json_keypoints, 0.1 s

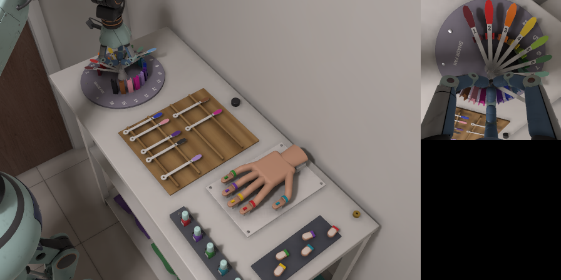R 481 302 868, 0 1 -100, 100 -5 0, 10, tips 0 -13 133, 12 6 133, -10 7 132. Base. Camera 78 -766 1829, 37 52 -77, 82 -57 0
{"arm": {"points": [480.7, 301.0, 987.9, 466.2, 302.9, 867.8, 496.0, 301.3, 867.9], "thumb": [0.0, -12.7, 132.9], "index": [11.9, 6.4, 133.3], "middle": [-10.5, 6.8, 132.3]}, "base": [0.0, 0.0, 0.000]}

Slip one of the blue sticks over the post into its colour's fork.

{"arm": {"points": [480.6, 301.0, 982.9, 471.1, 302.7, 862.9, 491.1, 301.6, 862.9], "thumb": [0.0, -9.6, 130.5], "index": [7.4, 4.3, 130.4], "middle": [-5.9, 5.2, 129.2]}, "base": [-0.1, -0.2, 0.000]}
